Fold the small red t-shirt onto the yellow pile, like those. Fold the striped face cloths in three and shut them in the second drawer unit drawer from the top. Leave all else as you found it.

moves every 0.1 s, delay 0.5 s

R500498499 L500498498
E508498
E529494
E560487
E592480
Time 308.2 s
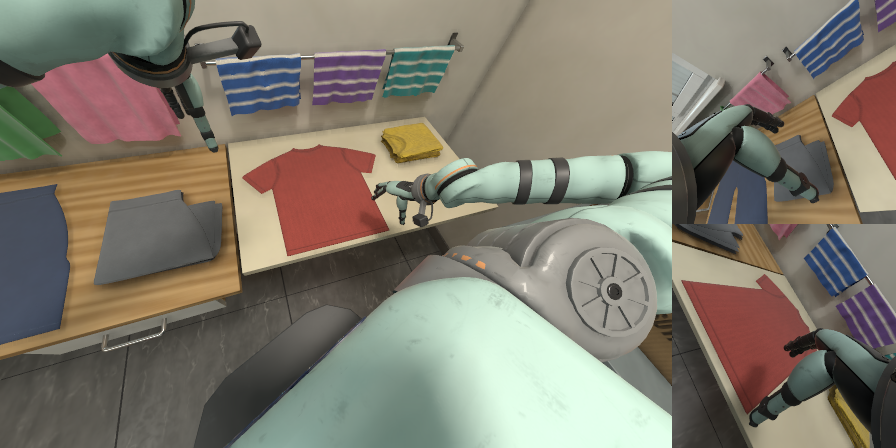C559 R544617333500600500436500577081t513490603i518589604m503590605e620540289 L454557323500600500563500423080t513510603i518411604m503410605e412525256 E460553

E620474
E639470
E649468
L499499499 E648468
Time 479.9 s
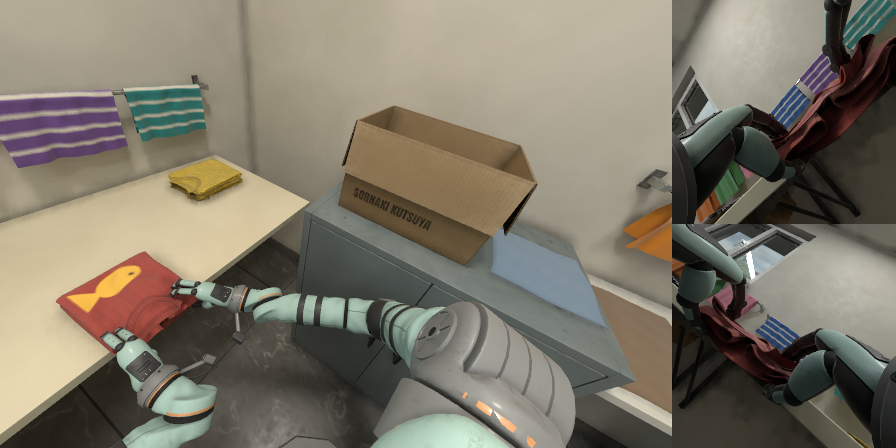C540 R433636322415552505448415503023t513524603i518559605m503561604e552617309 L417636295424552539546586477021t513475602i518443604m504439604e425610212 E451531

R500497499500500493500t499495502i500501501m500498501 L500497499497500494500t499504501i500502500m500502500
R500497498500500493500t499499500i500499500 L500497499497500494500t499503501
Lt499503501i500501500m500501500
R500498499t499500500 L500498499
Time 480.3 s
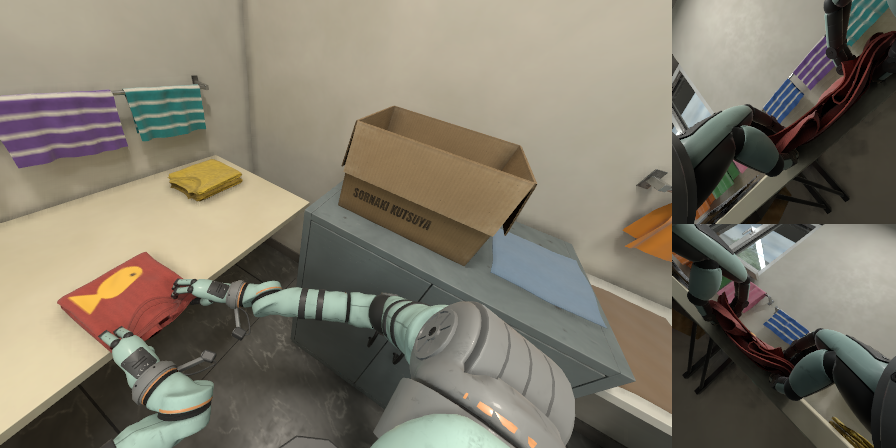C540 R433635322420560504440420504011t514531602i518554604m503556604e553615311 L418635295428559537553581474011t514469602i518446604m504444604e424609211 E451531

Lt500502501i500500501
Rt500498501i500500501
hold
Lm500501500
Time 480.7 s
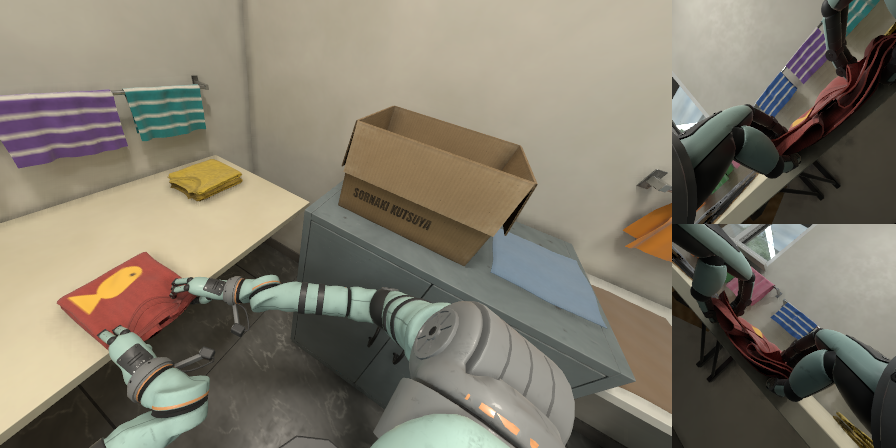C540 R433635322427568504432427504016t513526604i518555605m503555605e553613314 L418635295433566534559575470016t513474603i518446605m504445605e422609210 E451531

Rt500501500m500498500
R501499499t500504499i500498499m500497499 Lt500496499i500503499m500502500
R502499499t501508498i500495498m500495499 L501499498t501489497i499507498m500504499
R503499499t501509497i500494498 L503499498t501482494i499512496m500507498
R504499499t501509497i499493498m500495498 L504499498t501482493i499513495m500507497
R504500499t501509497i499493498m500494498 L504500497m500507498
R504500499t501510497i499492498 L503500497i500513496
R504500498t501511496i500490497m501493497 L503500497
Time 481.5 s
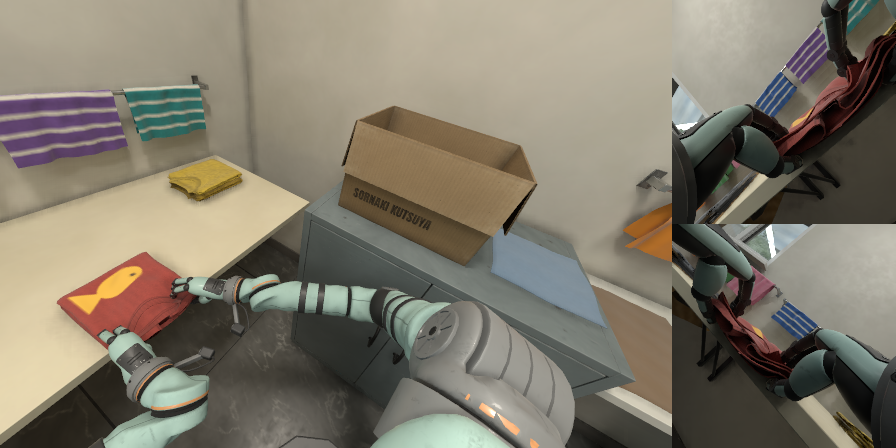C540 R433635322427568504432427504016t513526604i518554605m503554605e553613314 L418635295433566534559575470016t513475604i518447605m504446605e423609210 E451531

R504500499t501513495i500488496m501492497 L504500497t501488495i500514495m501507497
R503500499t501514495m500491497 Lt501487495m501508497
Ri499487495 L502500499
Rt501513494m500491497
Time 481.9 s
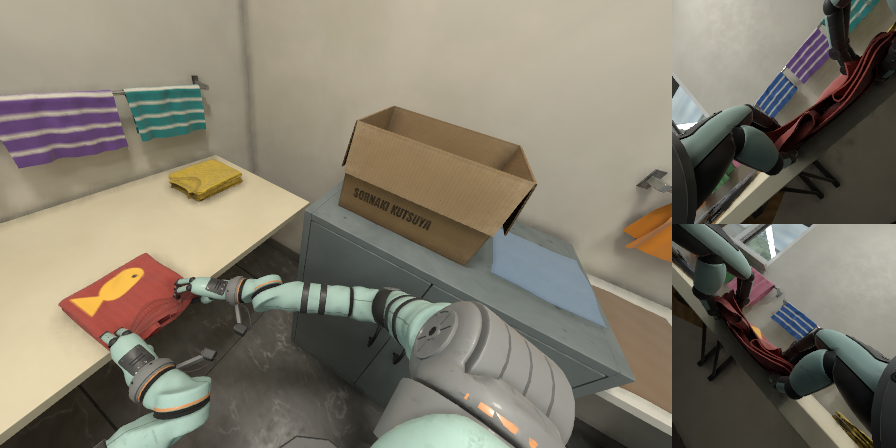C540 R434635322427568504432427504007t513532602i517552605m503553605e554613314 L419635295433566534559575470006t513467602i517448605m503448605e423610210 E451531

Rt502514494i499486495 Li498514495m500508497
hold
hold
Rm501490496 Lt501486495i500515495
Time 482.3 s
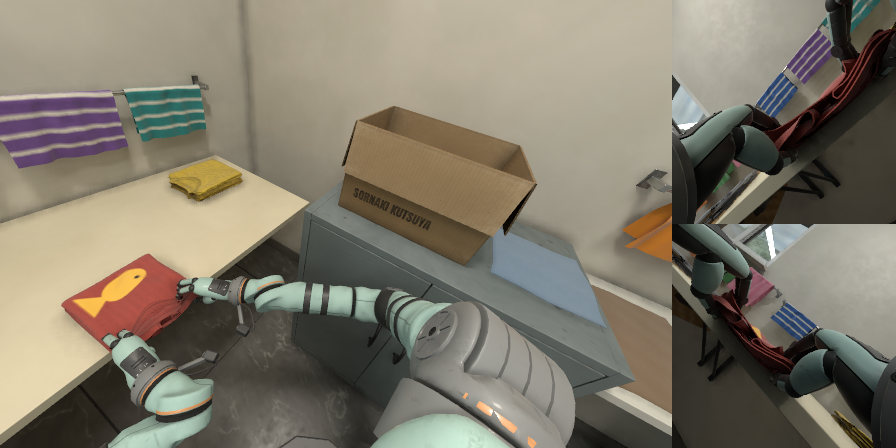C540 R435635322427568504432426504005t513534602i518551605m503552605e555613314 L420635294433566534559575470005t514467602i519449605m504448605e424610210 E451531

hold
hold
Lt501485494m500509497
Li498516494
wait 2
R501497499 L501496498m500510496e496497501
R501491498500500500500 L501490497
R500483498500501501500 L500483497500501500500
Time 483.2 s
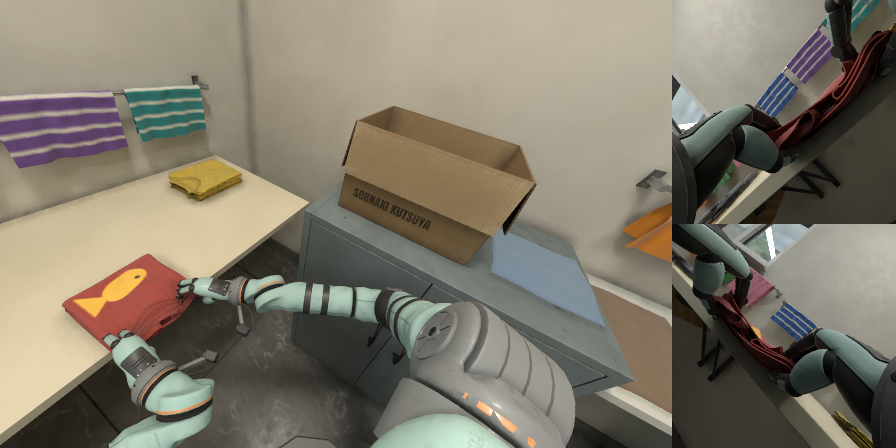C540 R435634322427568504432426504005t513534603i518551605m504552606e555613314 L420635294433566534559575470005t514467603i518449606m504448606e424610210 E451531

R499475497500501502500m500492497 L499475497500501500500
R497471496500502501500t501508497i499491497m500494498 L496471496500501500500
R494471496500503500500t500504499i500494498m500496498 L493471497500501500500e486489499
R491472497500503500500m500496498 L490473498500502499500i499515494e484486500
R490473498500503500500 L488474499e485487499
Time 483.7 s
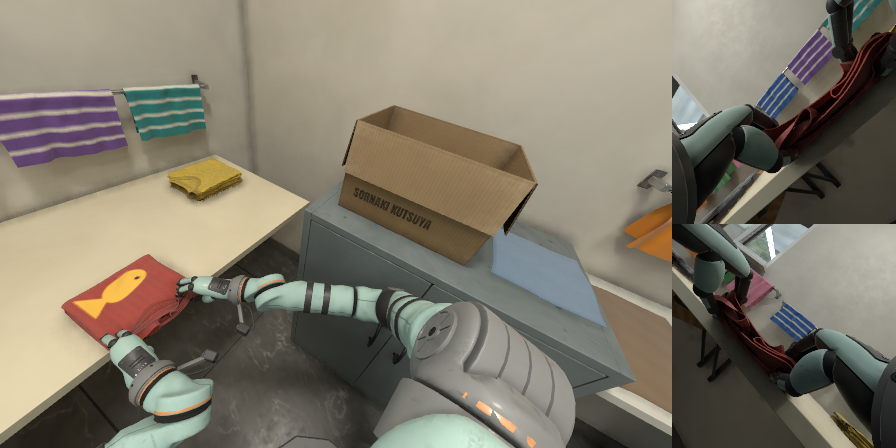C540 R436631321426567505433426504003t514534603i518551605m504550605e556613313 L420631293434566534559575470003t513466603i517450606m503451605e422609209 E451531

R489474498500503500500i499494498 L487474499500501500500e486486498
R488474498500503500500 L487475499500502500500t502484493e485485498
R488475498500504500500 L486475500500503500500
R487476499501504500500 L484476500500503500500
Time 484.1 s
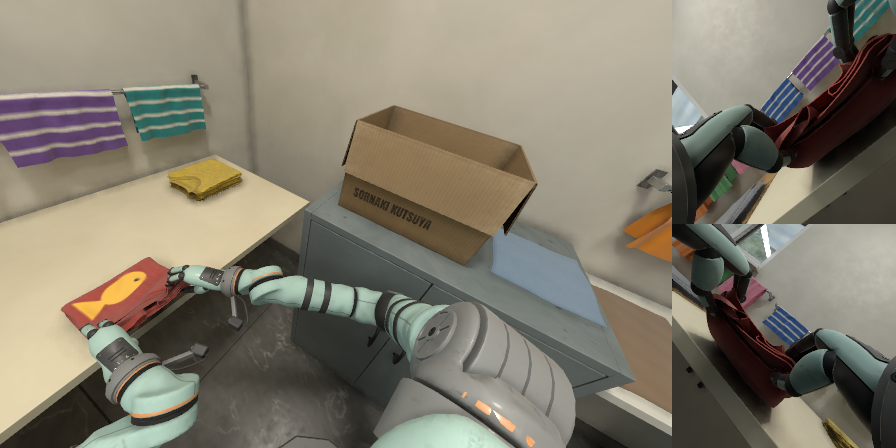C540 R433619320426567507433426507004t514533603i518550605m504549605e554615312 L417619293435567536559574468003t513466603i517450606m503451605e416605208 E451531

R486476499501504500500 L483477501500503500500
R485477499500503500500 L482477501500503500500i501516494
R486478499500503500500 L482478501500503500500e482475495
R486478499500504500500e474500494 L482478501501504501500
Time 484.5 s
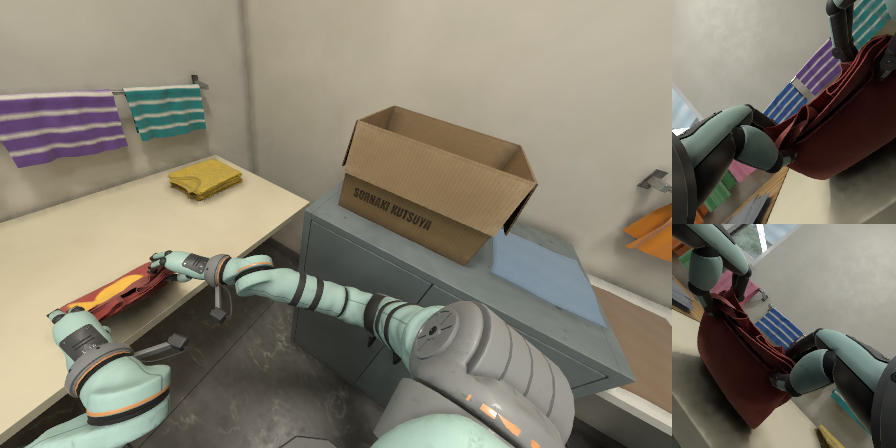C540 R428608320427567510433426511004t513533603i517550605m504549605e546616310 L412608293437568538558574466003t513466603i516450606m503451605e410599207 E451531

R487477498500505500500e474500492 L482477501501504501500
R488477497501505501500e475499492 L483477501500505500500
R489476497501505501500e475498491 L484476501500506500500
R490477496501506501500e475498489 L485476501501507501500
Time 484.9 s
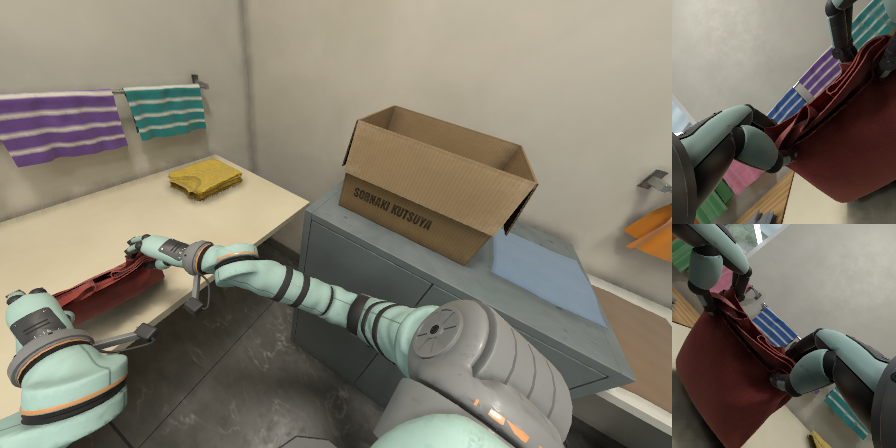C540 R422599320428568514434426513004t513533603i517550605m504549605e536616309 L404599294439568540557573463003t514466603i518450606m503451605e403590205 E451531

R490476496500507501500 L484476500501507501500
R491476496500507501500 L484476500501507501500
R491477495501507501500e477494492 L483477501501508501500
R490478493501508502500e478491496 L482478502501508501500
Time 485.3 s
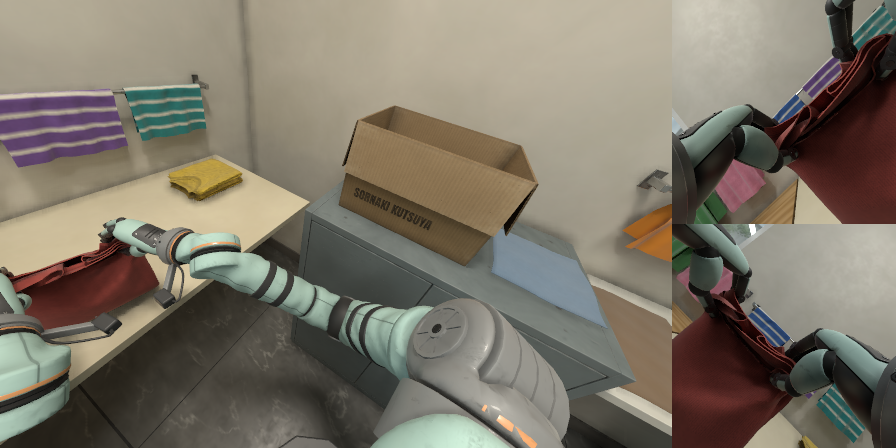C540 R416590320428567519435426517004t513533603i517550605m504549605e528616306 L397590295441567544554574459003t514466603i518450606m503451605e398581202 E451531

R491483491501509502500e481491496 L483483501501509501500m501508497
R492489490501510501500e483493495 L484489500501511500500
R493492490501510501500e484493494 L485492500501511500500
R493494489501510501500e485493493 L485493500501511501500
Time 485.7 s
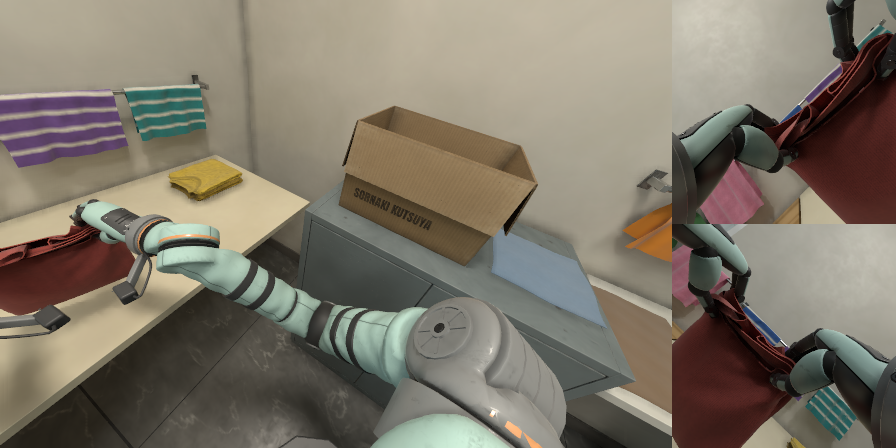C540 R411579318430566527438425524004t513533603i517550605m504549605e514614301 L389579296446566553547575454003t514466603i518450606m503451605e391567194 E451531

R494494489501511501500e484492493 L486494501501511501500
R494495488500511501500e484492494 L487495501501511500500
R493495488500510500500e484490494 L487495500501511500500
R493495488501510500500e484489493 L488496500501511500500
